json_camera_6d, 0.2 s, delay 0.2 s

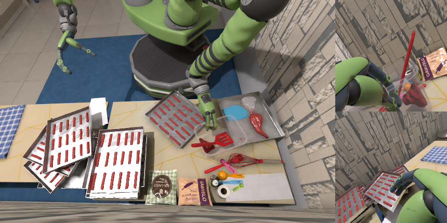R -405 -230 781, 61 77 19, -74 64 -22, 118, tips 15 -28 141, 23 110 144, 6 110 144. L 182 69 742, 22 85 48, -26 -43 87, 0, tips 15 -32 146, 24 -45 144, 4 -46 144. Camera 1117, -9 -49 -87
{"right": {"position": [-0.405, -0.230, 0.781], "rotation": [0.285, 0.005, -0.958, -0.738, 0.639, -0.217], "gripper": 0.118, "thumb": [0.015, -0.028, 0.141], "index": [0.023, 0.110, 0.144], "middle": [0.006, 0.110, 0.144]}, "left": {"position": [0.182, 0.069, 0.742], "rotation": [-0.940, 0.314, -0.132, -0.264, -0.427, 0.865], "gripper": 0.000, "thumb": [0.015, -0.032, 0.146], "index": [0.024, -0.045, 0.144], "middle": [0.004, -0.046, 0.144]}}

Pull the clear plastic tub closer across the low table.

{"right": {"position": [-0.405, -0.230, 0.781], "rotation": [0.285, 0.003, -0.958, -0.738, 0.639, -0.218], "gripper": 0.118, "thumb": [0.015, -0.028, 0.141], "index": [0.023, 0.110, 0.144], "middle": [0.006, 0.110, 0.144]}, "left": {"position": [0.182, 0.082, 0.767], "rotation": [-0.940, 0.314, -0.132, -0.264, -0.424, 0.866], "gripper": 0.000, "thumb": [0.023, -0.067, 0.140], "index": [0.018, -0.026, 0.133], "middle": [0.005, -0.032, 0.135]}}
